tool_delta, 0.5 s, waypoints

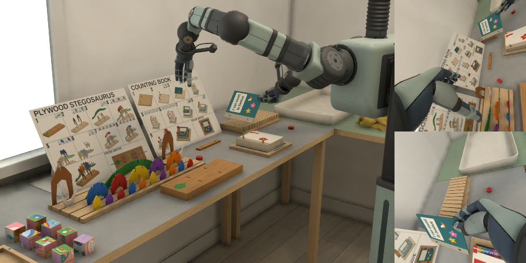R 269 521 2172, -86 36 35, 50 56 66, 0, tips 12 34 104, 19 45 105, 3 44 105, -8 36 47. L -38 369 1777, 0 100 -1, 22 -1 -98, 81, tips 13 10 103, 18 -89 104, 3 -89 105, -11 -90 102. Base. Camera 694, 0 30 96, 100 0 0

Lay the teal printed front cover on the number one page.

R407476441537498554500t502520491i499490496m501491495r500500500 L501500500500500500500 B500500500
